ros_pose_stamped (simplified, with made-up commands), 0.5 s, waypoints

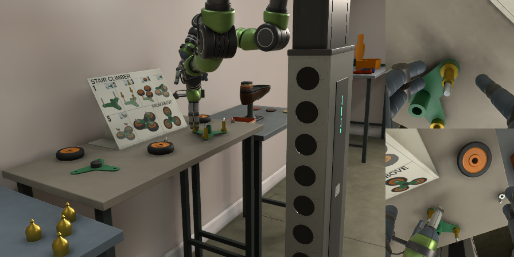R 503 -200 205, 0 0 -100, -32 -95 0, 126, tips 0 -75 146, 12 74 147, -12 74 147. L 411 -91 44, -3 4 -100, 51 -86 -5, 61, tips 0 41 146, 12 -37 147, -12 -38 147. Base. Camera -470 1143 398, 57 -79 -24, -81 -58 -4
right_pose: {position: {x: 0.5028, y: -0.1999, z: 0.2046}, orientation: {x: -0.987, y: 0.162, z: 0.000, w: 0.000}}
right_gripper: {position: 0.1261}
right_thumb: {thumb_x: 0.0000, thumb_y: -0.0748, thumb_z: 0.1456}
right_index: {index_x: 0.0115, index_y: 0.0736, index_z: 0.1467}
right_middle: {middle_x: -0.0115, middle_y: 0.0736, middle_z: 0.1467}
left_pose: {position: {x: 0.4113, y: -0.0914, z: 0.0445}, orientation: {x: -0.964, y: -0.264, z: 0.010, w: 0.023}}
left_gripper: {position: 0.0612}
left_thumb: {thumb_x: 0.0000, thumb_y: 0.0409, thumb_z: 0.1460}
left_index: {index_x: 0.0115, index_y: -0.0371, index_z: 0.1472}
left_middle: {middle_x: -0.0115, middle_y: -0.0377, middle_z: 0.1471}
base: {forward: 0.0000, left: 0.0000, turn_left: 0.000}

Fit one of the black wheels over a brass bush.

right_pose: {position: {x: 0.5028, y: -0.1996, z: 0.2046}, orientation: {x: -0.987, y: 0.162, z: 0.000, w: 0.000}}
left_gripper: {position: 0.1261}
left_thumb: {thumb_x: 0.0000, thumb_y: 0.0753, thumb_z: 0.1453}
left_index: {index_x: 0.0115, index_y: -0.0738, index_z: 0.1466}
left_middle: {middle_x: -0.0115, middle_y: -0.0738, middle_z: 0.1467}
